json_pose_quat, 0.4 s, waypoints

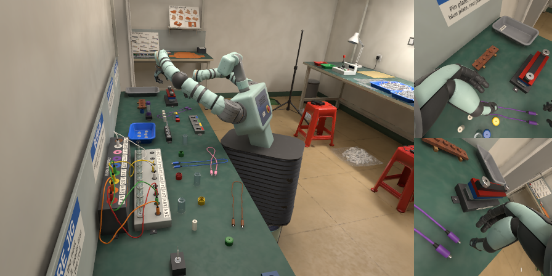R 615 -205 88, -2 -3 -100, 92 -39 0, 21, tips 13 22 105, 20 56 105, 6 56 105. L 695 -14 244, -26 -60 -76, -88 -18 44, 30, tips 13 -18 105, 20 -61 106, 5 -60 105. Base. Camera -287 1552 747, 34 -82 -45, -91 -41 5
{"right": {"position": [0.615, -0.205, 0.088], "rotation": [0.009, 0.835, 0.550, -0.015], "gripper": 0.021, "thumb": [0.013, 0.022, 0.105], "index": [0.020, 0.056, 0.105], "middle": [0.006, 0.056, 0.105]}, "left": {"position": [0.695, -0.014, 0.244], "rotation": [0.340, 0.764, -0.543, 0.071], "gripper": 0.030, "thumb": [0.013, -0.018, 0.105], "index": [0.020, -0.061, 0.106], "middle": [0.005, -0.060, 0.105]}, "base": [0.000, 0.000, 0.000]}

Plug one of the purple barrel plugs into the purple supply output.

{"right": {"position": [0.620, -0.195, 0.014], "rotation": [0.003, 0.833, 0.554, -0.001], "gripper": 0.022, "index": [0.020, 0.057, 0.105]}, "left": {"position": [0.695, -0.014, 0.243], "index": [0.020, -0.061, 0.105], "middle": [0.005, -0.061, 0.105]}}
